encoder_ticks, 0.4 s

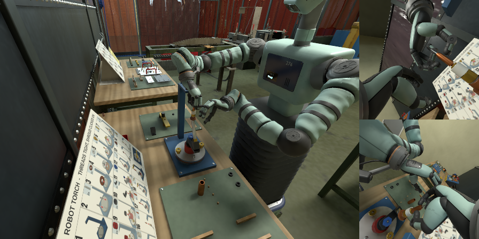R joints 77 26 -44 71 122 -99 -14, 523 13 285, 2 -2 -100, -13 99 -2, 7, tips 13 25 90, 15 53 91, 6 37 54. L joints 56 26 -67 111 24 -152 144, 515 97 283, 75 37 -55, -49 -25 -84, 35, tips 13 -16 105, 20 -63 105, 5 -63 105. Torso joints 286. Base. Camera 781 569 624, -28 -79 -55, -95 32 1
2923,2342,1548,2854,3435,922,1889,7,13,25,90,15,53,91,6,37,54,2690,2346,1281,3315,2317,315,3682,35,13,-16,105,20,-63,105,5,-63,105,286,0,0,2048

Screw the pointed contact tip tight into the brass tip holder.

3022,2228,1542,2564,3677,623,1600,7,14,25,90,15,53,91,6,37,61,2690,2345,1281,3316,2316,313,3681,35,13,-15,105,20,-63,105,5,-63,105,286,0,0,2048
